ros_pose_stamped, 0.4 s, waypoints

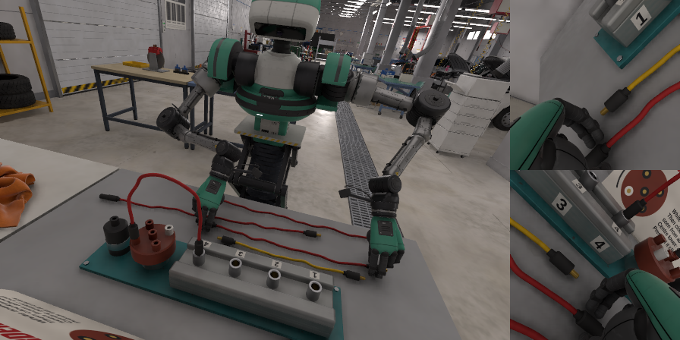R 465 -61 16, 1 -15 -99, 100 4 1, 25, tips 15 27 125, 24 68 125, 6 66 125, -9 40 63, -21 38 57. L 447 414 16, 0 16 -99, -100 -3 -1, 26, tips 15 -27 124, 23 -69 125, 6 -67 125, -10 -40 64, -22 -39 57. Base. Camera 988 176 523, -86 -19 -48, -28 95 11
right_pose: {position: {x: 0.4651, y: -0.0613, z: 0.0160}, orientation: {x: 0.690, y: 0.720, z: -0.050, w: 0.056}}
right_gripper: {position: 0.0253}
right_thumb: {thumb_x: 0.0153, thumb_y: 0.0270, thumb_z: 0.1246}
right_index: {index_x: 0.0237, index_y: 0.0685, index_z: 0.1253}
right_middle: {middle_x: 0.0062, middle_y: 0.0661, middle_z: 0.1250}
right_ring: {ring_x: -0.0095, ring_y: 0.0402, ring_z: 0.0632}
right_little: {little_x: -0.0212, little_y: 0.0385, little_z: 0.0573}
left_pose: {position: {x: 0.4466, y: 0.4145, z: 0.0158}, orientation: {x: -0.715, y: 0.694, z: 0.056, w: 0.060}}
left_gripper: {position: 0.0258}
left_thumb: {thumb_x: 0.0153, thumb_y: -0.0269, thumb_z: 0.1240}
left_index: {index_x: 0.0232, index_y: -0.0688, index_z: 0.1251}
left_middle: {middle_x: 0.0063, middle_y: -0.0665, middle_z: 0.1250}
left_ring: {ring_x: -0.0097, ring_y: -0.0400, ring_z: 0.0636}
left_little: {little_x: -0.0217, little_y: -0.0393, little_z: 0.0569}
base: {forward: 0.0000, left: 0.0000, turn_left: 0.000}

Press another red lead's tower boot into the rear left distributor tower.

right_pose: {position: {x: 0.4651, y: -0.0612, z: 0.0128}, orientation: {x: 0.694, y: 0.716, z: -0.054, w: 0.053}}
right_gripper: {position: 0.0151}
right_thumb: {thumb_x: 0.0153, thumb_y: 0.0330, thumb_z: 0.1246}
right_index: {index_x: 0.0237, index_y: 0.0609, index_z: 0.1253}
right_middle: {middle_x: 0.0062, middle_y: 0.0622, middle_z: 0.1250}
right_ring: {ring_x: -0.0095, ring_y: 0.0401, ring_z: 0.0662}
right_little: {little_x: -0.0212, little_y: 0.0388, little_z: 0.0585}
left_pose: {position: {x: 0.4463, y: 0.4149, z: 0.0126}, orientation: {x: -0.715, y: 0.694, z: 0.058, w: 0.058}}
left_gripper: {position: 0.0163}
left_thumb: {thumb_x: 0.0153, thumb_y: -0.0333, thumb_z: 0.1240}
left_index: {index_x: 0.0238, index_y: -0.0624, index_z: 0.1251}
left_middle: {middle_x: 0.0063, middle_y: -0.0625, middle_z: 0.1250}
left_ring: {ring_x: -0.0098, ring_y: -0.0400, ring_z: 0.0656}
left_little: {little_x: -0.0217, little_y: -0.0393, little_z: 0.0587}
base: {forward: -0.0001, left: 0.0004, turn_left: 0.000}
